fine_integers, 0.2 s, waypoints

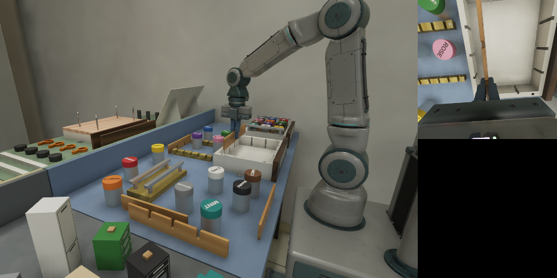R 422 -133 118, 1 1 -100, -100 2 -1, 5. Base. Camera 181 673 363, 38 -87 -30, -91 -41 2
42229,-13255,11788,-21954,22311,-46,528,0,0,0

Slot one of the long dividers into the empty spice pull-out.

40263,-16726,10882,-21978,22353,-54,0,-7,0,-1
